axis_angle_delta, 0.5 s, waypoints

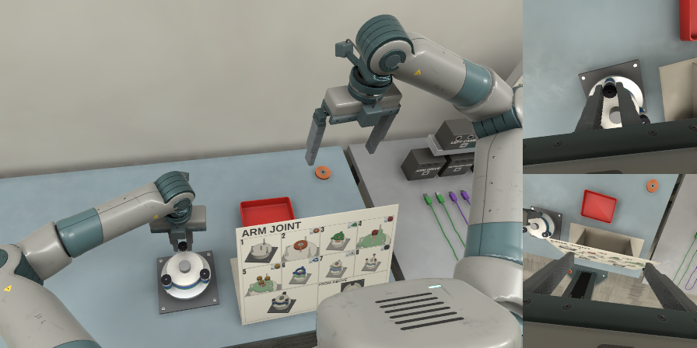R 487 -191 470, 0 0 -100, 0 -100 0, 128. L 534 154 113, 0 0 -100, -20 -98 0, 24. Base. Camera 59 170 1079, 54 -24 -80, -29 -95 9

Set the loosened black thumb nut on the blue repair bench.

right position: 0.0 0.0 0.0
left position: -0.1 0.0 0.2; rotation: 0.00 0.00 1.00 72.8; gripper: 0.0
base: 0.0 0.0 0.0
